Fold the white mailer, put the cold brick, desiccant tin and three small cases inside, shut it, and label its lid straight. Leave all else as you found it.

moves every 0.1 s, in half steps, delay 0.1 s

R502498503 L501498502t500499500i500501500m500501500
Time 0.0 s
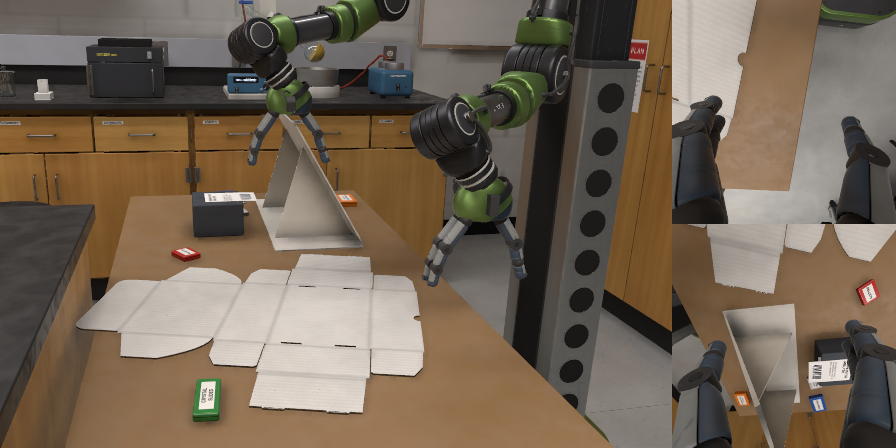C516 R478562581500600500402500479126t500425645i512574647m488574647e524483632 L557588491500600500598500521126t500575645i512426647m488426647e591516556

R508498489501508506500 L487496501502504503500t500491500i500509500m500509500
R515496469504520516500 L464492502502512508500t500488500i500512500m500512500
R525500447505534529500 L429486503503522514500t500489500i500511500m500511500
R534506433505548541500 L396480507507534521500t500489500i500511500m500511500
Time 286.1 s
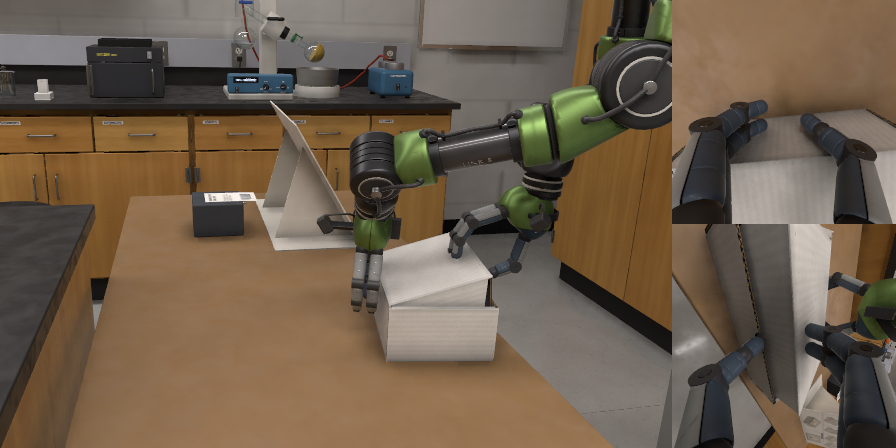C516 R556586496432573495427432495045t500469646i512531647m488531647e634521566 L515600492495600501513500599036t500527646i512474646m488474646e594512456

R500544500502500478500i500498500
R500536500i500498500m500498500
R500530500i500498500
R500520500 Lt500499499
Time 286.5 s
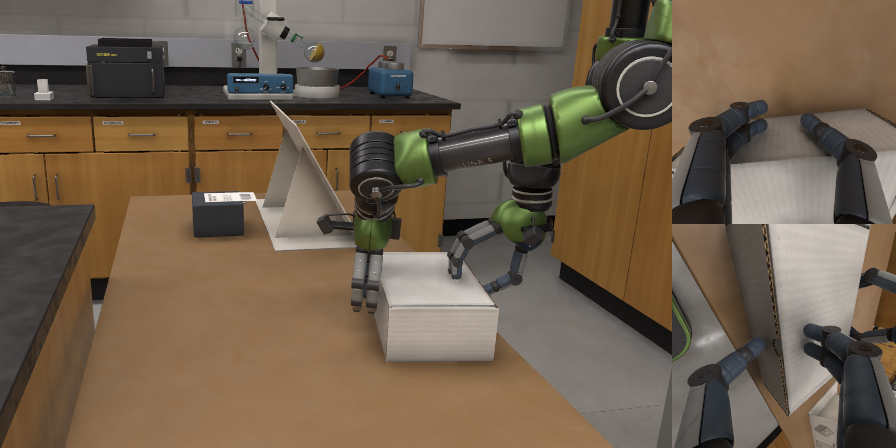C516 R557593496440580495420440494042t500470645i512529647m488529646e632522562 L515600492496600501513500599036t500527646i512474646m488474646e594512456

hold
R500510500501500497500
hold
Ri500496500m500496500
Lt500500501
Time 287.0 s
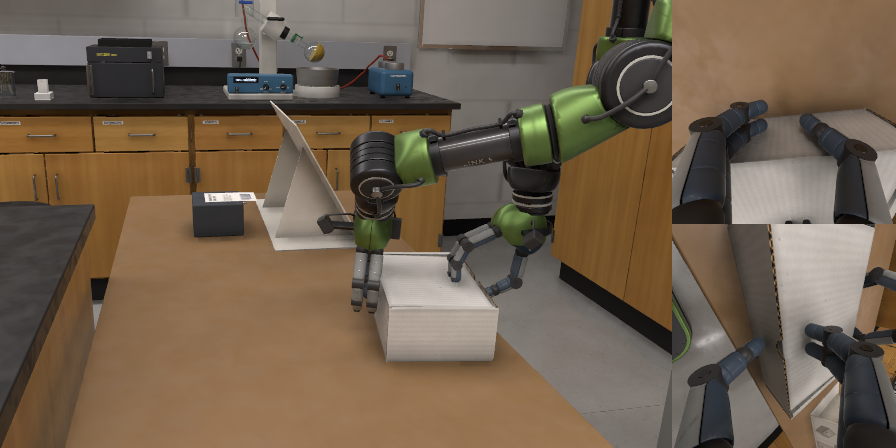C516 R557594496440580495420440495044t500470645i512531646m488531646e631522561 L515600492496600501513500599035t500526645i512474646m488474646e593512456

Lt500501501
Ri500495500m500495501
R503500501t500504500i500499500m500500501 L496490497t500509500i500493500m500493500
R506484503i500500501 L485476497t500510500
R512460509t500504500 L476450495t500510500
R514430517t500501500i500498500m500497499 L476418493t500504500
R513418532498506497500t500506498i500493498m500493498 L485404485498508508500t500499500
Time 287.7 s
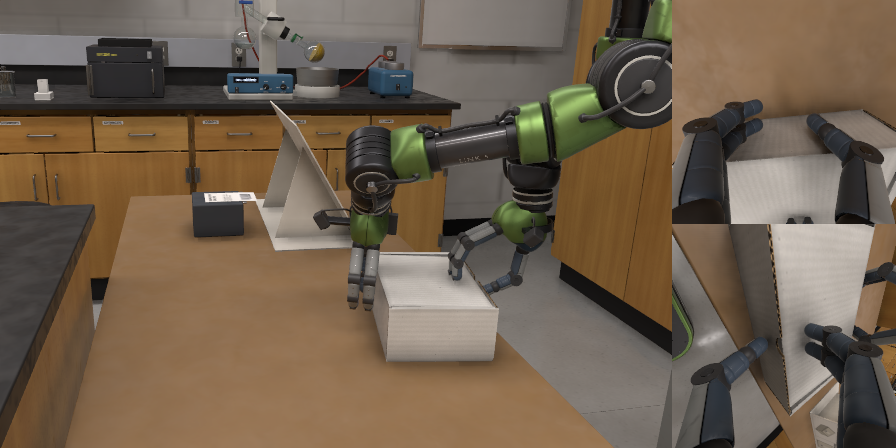C516 R557592496441581496420441494040t500474645i512531647m488531647e632522562 L513596492496600501513500599050t500535646i512468646m488468646e593511456

R505420545494518494500t500502500i500496499m500496499 L497408474493520520500
R493438552490536490500i500495500m500496500 L512428464488534532500
R480462559487554484500i500500501m500500501 L523452455483546544500
R471480559483566482500t500507498i500495499m500495499 L529470449481554552500
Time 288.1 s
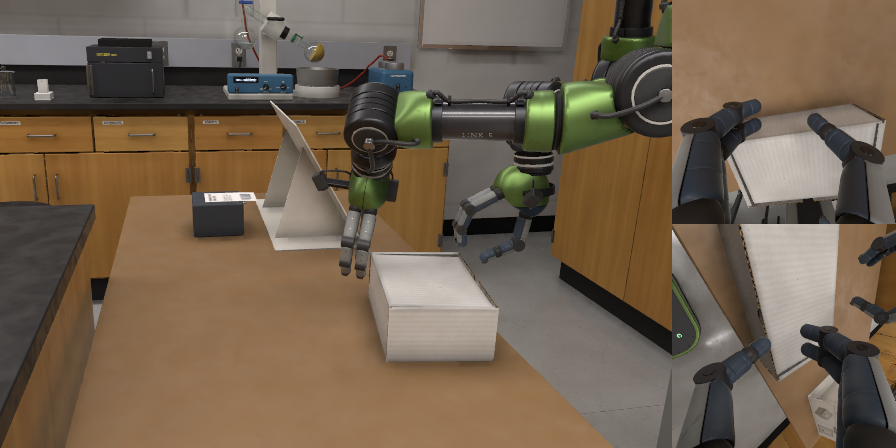C516 R558579503443582498418444503032t500476645i512526646m488526646e636521565 L511582488486599499522504597050t500535646i512467646m488468646e599514454

R471488562481572478500t500500501i500498500m500498500 L533480447480558555500
R472490561479572479500t500503499i500496499m500497499 L534484447478560556500
R475490562478572478500t500496501i500500501m500500501 L534484447479560557500
R480490562478572478500 L534484447479558557500
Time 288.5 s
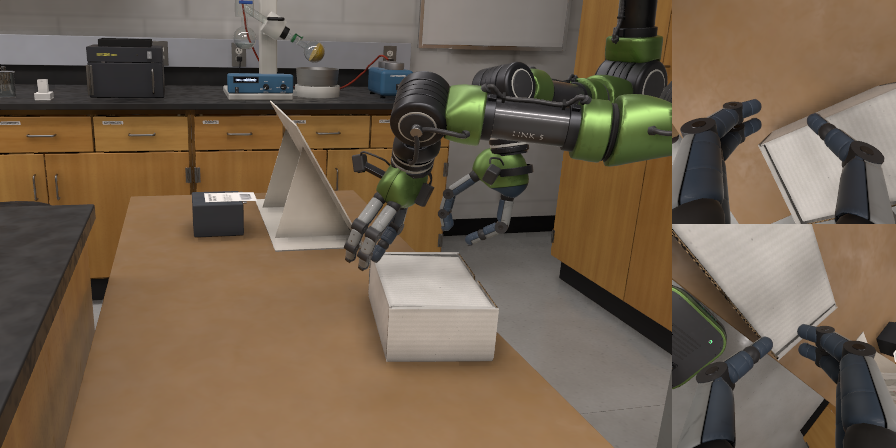C516 R553577513455589509420455540027t500478645i512523646m488523646e637521563 L515578480457590498547525585050t500535646i512467646m488468646e616520450

R481488561477574476500m500500501 L533484445479558557500
R483486560477572476500 L533486445478558556500
R485482559476572474500 L533486445479560557500
R486478558475570475500 L532486446479560557500
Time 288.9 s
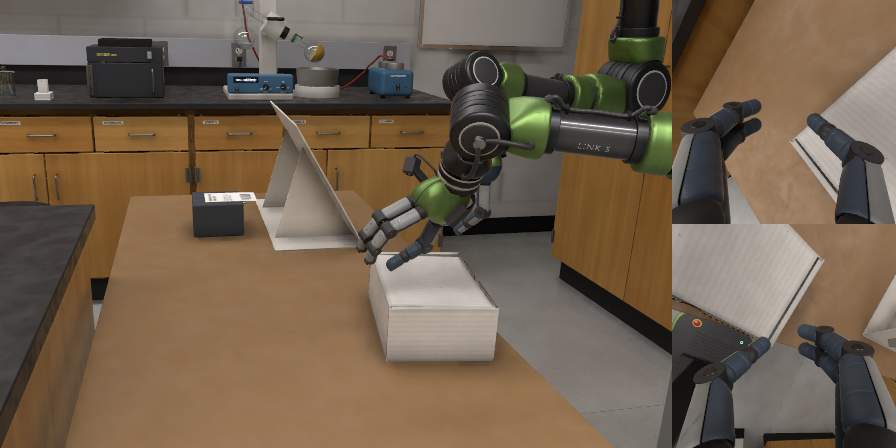C516 R550575523472595512439473575030t500476645i512523647m488523647e636521560 L520575471431572508560551562050t500535646i512467646m488467646e633522446

R489476559475570475500 L531486444479558557500
R493476552476564477500 L531486444479558557500
R494478542479552482500 L531486444479558557500
R496484530484536488500 L531486444478558558500
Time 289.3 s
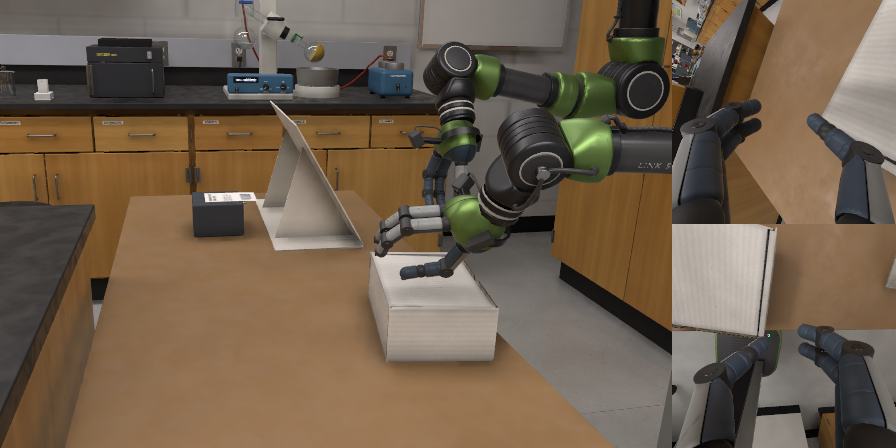C516 R549572532490599505471492595030t500476645i512523647m488523647e634522557 L524572462417549527556575535050t500535646i512467646m488467646e646521447

R498490517492520493500 L529486445478558558500
L528486443478558558500
L528488443479558557500
L525488447481554552500
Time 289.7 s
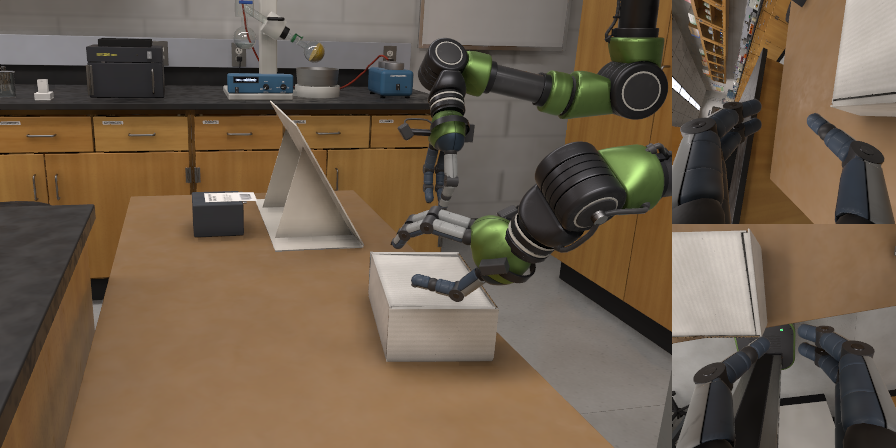C516 R548570536496600499486500599030t500476645i512523647m488523647e634522557 L528569453418526551536593510050t500535646i512467646m488467646e648521451

L521488456483546544500
L516490471487532530500
L510494485494518517500
hold
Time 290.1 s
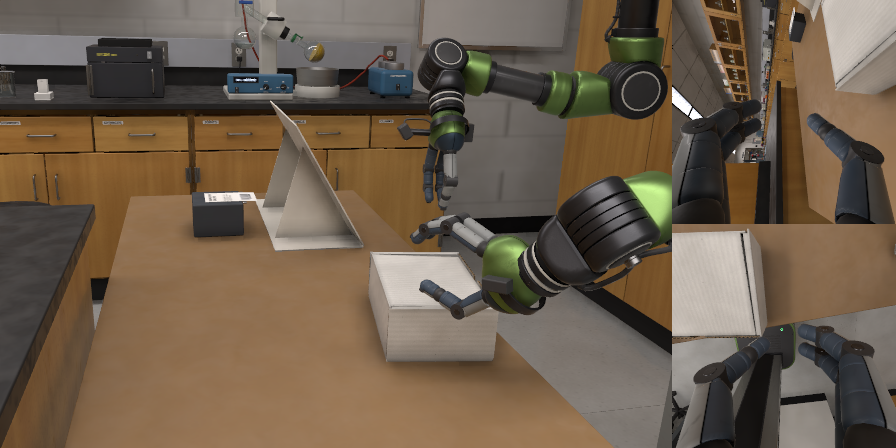C516 R548570536496600499487500599030t500476645i512523647m488523647e634522557 L532567446429512570511599494050t500535646i512467646m488467646e642522450

L503498498499502503500
hold
hold
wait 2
L501498502
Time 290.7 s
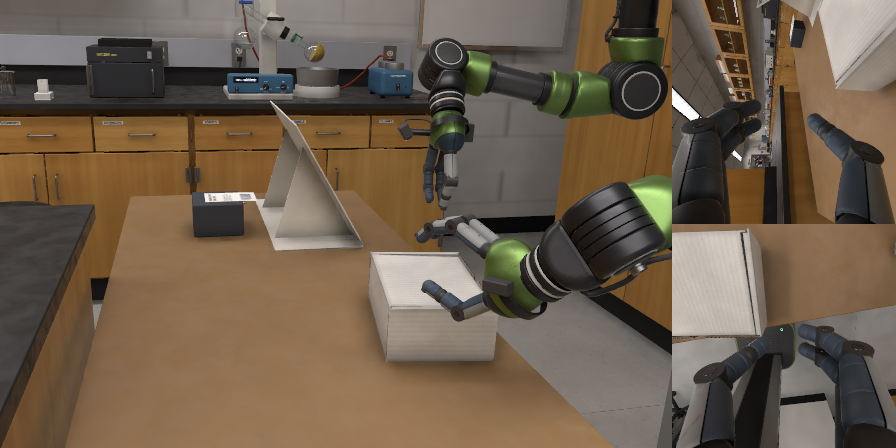C516 R548570536496600499486500599030t500476645i512523647m488523647e634522557 L533567445431510572507599493050t500535646i512467646m488467646e641522450

L499500503
hold
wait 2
B500499499
L503498501 B503492492
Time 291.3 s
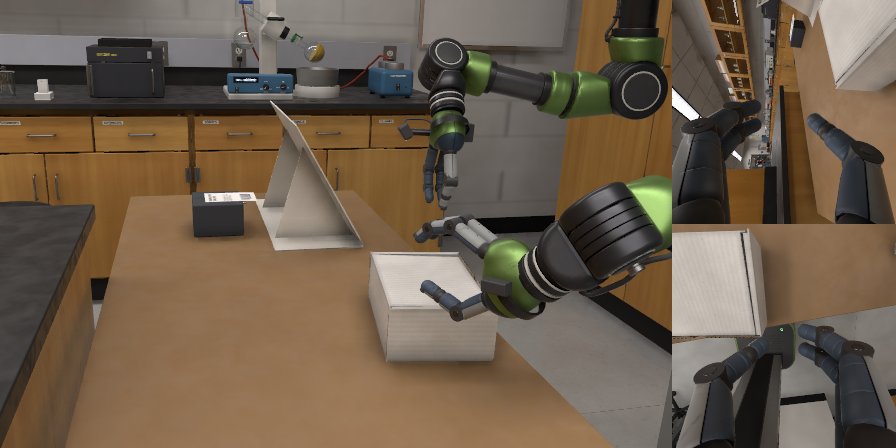C516 R548570536496600499486500599030t500476645i512523647m488523647e634522557 L532567445431510572507599493050t500535646i512467646m488467646e641522450

B508480481
B510472475
B509474477
B506485487
